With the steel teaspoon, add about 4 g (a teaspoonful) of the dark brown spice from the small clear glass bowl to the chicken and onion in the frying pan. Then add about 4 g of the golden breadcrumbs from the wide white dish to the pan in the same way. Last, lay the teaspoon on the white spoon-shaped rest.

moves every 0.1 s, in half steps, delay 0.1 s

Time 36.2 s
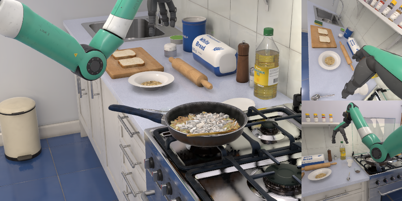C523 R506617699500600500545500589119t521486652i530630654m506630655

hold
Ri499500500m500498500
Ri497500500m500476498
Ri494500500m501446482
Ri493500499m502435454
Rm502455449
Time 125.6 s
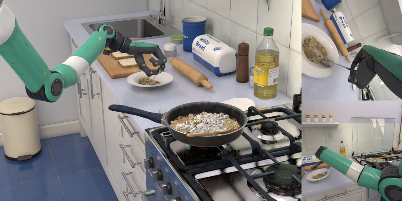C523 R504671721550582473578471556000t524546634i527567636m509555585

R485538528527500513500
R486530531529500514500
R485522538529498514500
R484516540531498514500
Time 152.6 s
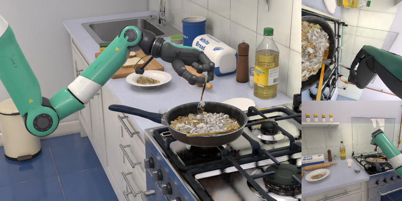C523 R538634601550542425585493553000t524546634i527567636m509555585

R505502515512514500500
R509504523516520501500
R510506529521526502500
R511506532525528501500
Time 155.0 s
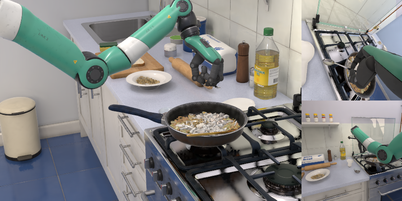C523 R541656645485599494575508434000t524546634i527567636m509555585

R500526541522530498500
R501528543520530498500
R501528543520532498500
R501528543520532498500
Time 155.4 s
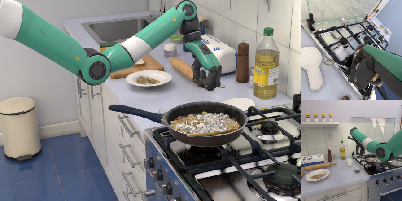C523 R541662655487598515558520421000t524546634i527567636m509555585

R501528543518532498500
R503528544516534499500
R505528546516534499500
R505530546516534497500
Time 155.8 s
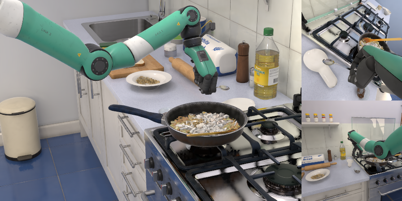C523 R542668665494595531536531412000t524546634i527567636m509555585

R505530546514534497500
R510534547510534500500
R515540544508532500500
R514544530502520500500
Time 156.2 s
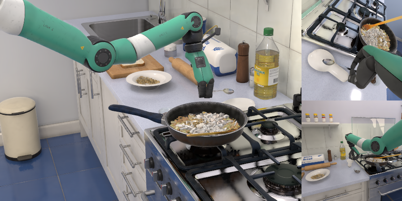C523 R544676676504591540512539409000t524546634i527567636m509555585

R511546514496508501500
R509538506496502501500
R506526501496500501500
R502516500
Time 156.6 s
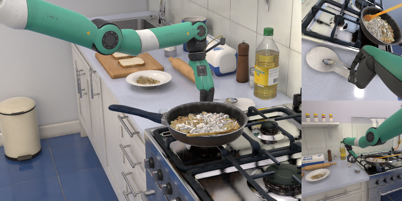C523 R547686681507592539503539408000t524546634i527567636m509555585

R500510500
hold
R502502500
hold
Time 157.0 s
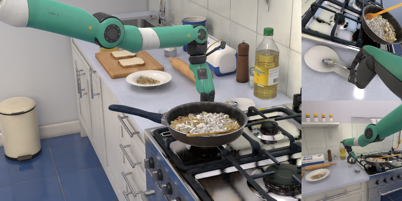C523 R547688681507592538503538408000t524546634i527567636m509555585

hold
R500498502t500503498i501497498
Rt500501499i500499499
R498498502t500499500i500501500
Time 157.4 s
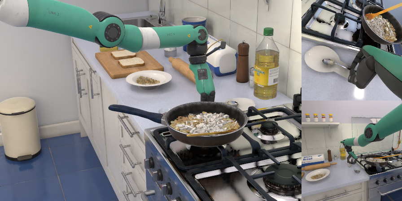C523 R547688681507592538503538408000t524546634i528567636m509555585

Rt500498500
Rt500497500i500502500
Rt500497500i499503500
Rt500495500i499507500m500500501
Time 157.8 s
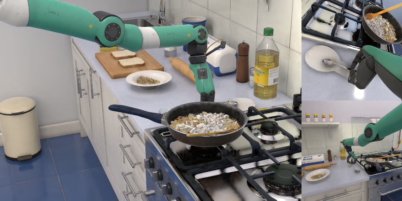C523 R547688681507592538503538407000t524544634i528568636m509555585

Rt500491500i499511499m500499504
Rt500494499m500499505
Rt500497500m500500505
hold
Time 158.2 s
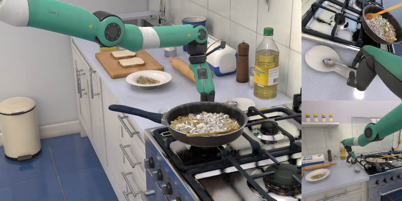C523 R547688681507592538503538407009t524536633i526579635m509554589

Rm499500502
R500500502500500498500
R499500504497496495500
R497500505492492489500
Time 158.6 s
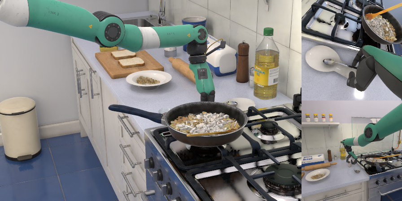C523 R547688681507592538503538407011t524536634i526580635m508554592

R495502507489488484500
R496504511486486480500
R494504511485484479500
R494502511485484479500
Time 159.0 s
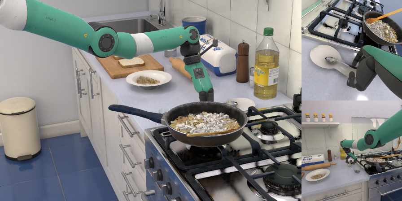C523 R547689682515594531515529405011t524536634i526580635m508554592

R497504507488488482500
R499502506493492487500
R498502502
hold
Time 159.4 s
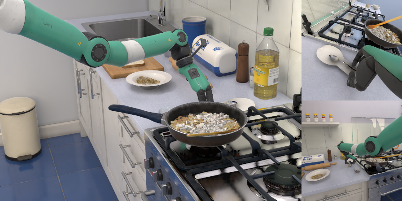C523 R547689684524594525527518405011t524536634i526580635m508554592

hold
hold
R500486500t500496500i499504500
R500470500500500498500t500491500i498510500
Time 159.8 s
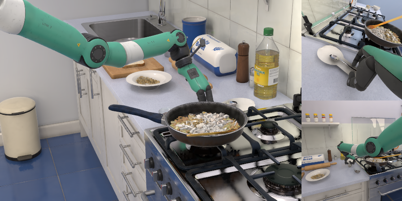C523 R546689684525594525527518405011t524536634i526580635m508554592

R496452501499496496500t500489503i498514504
R488438500502492491500t497485512i496516513
R480426500505488483500t497485517i497512517
R473422499505484474500t501482514i498512512
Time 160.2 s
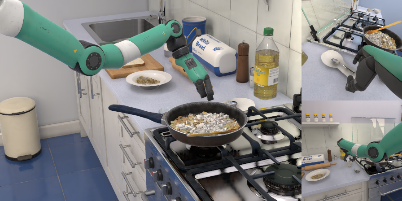C523 R545677684529592527532517407036t522520642i522599646m508554592

R469420498505480473500t502482507i500516505
R467418499507478472500t501481503i500518502
R467416501507480472500t500484501i501517500
R469420500507480472500t500489499i501511499
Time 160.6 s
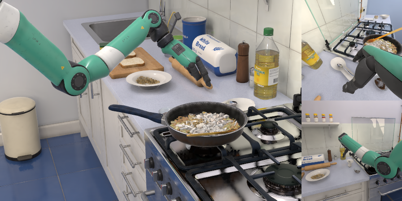C523 R538658684542583536549512414071t523496654i521621655m508554592

R478436501505484476500t498493498i500506498
R486458501503490485500t498496499
R492480502
R498494500502498498500
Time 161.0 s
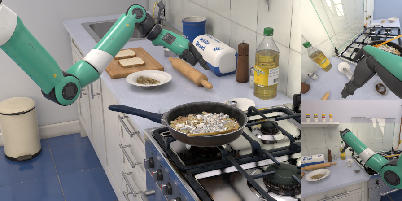C523 R534646685550575543559507420083t522486652i522626654m508554592

hold
hold
hold
hold
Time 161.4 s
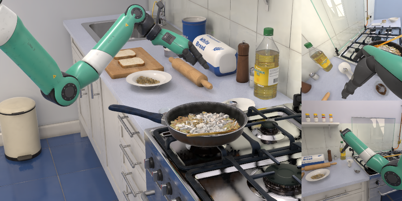C523 R534645685550575544560507420083t521486652i522625654m508554592

hold
hold
hold
hold
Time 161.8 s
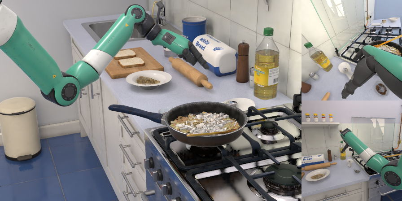C523 R534646685550575544560507420083t521486652i522625654m508554592

hold
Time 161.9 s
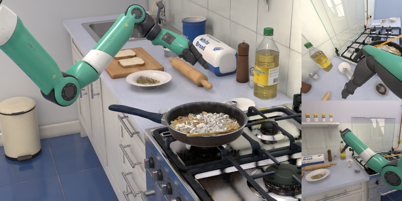C523 R534646685550575544560507420083t521486652i522625654m508554592

hold
hold
hold
hold
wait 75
done
